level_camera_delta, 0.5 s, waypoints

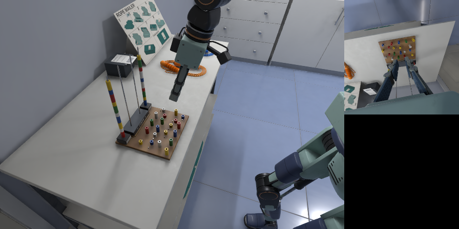R 8 372 480, -27 96 8, -25 1 -97, 23. Camera 1379, -1 70 72, 100 1 0

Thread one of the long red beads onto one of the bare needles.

R414608511506512526500
